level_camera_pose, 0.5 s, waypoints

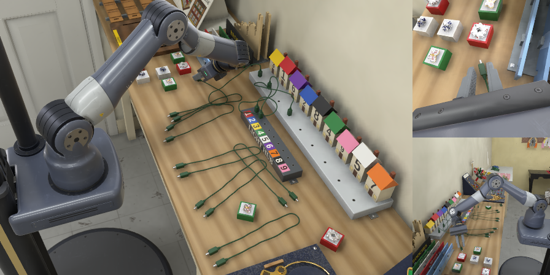R -27 972 1316, -56 70 45, 63 0 78, 22. Base. Camera 1848, 0 70 72, 100 0 0
R493743579444570545563500578022 B500500500

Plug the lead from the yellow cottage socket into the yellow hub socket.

R493746579444570545563500578022
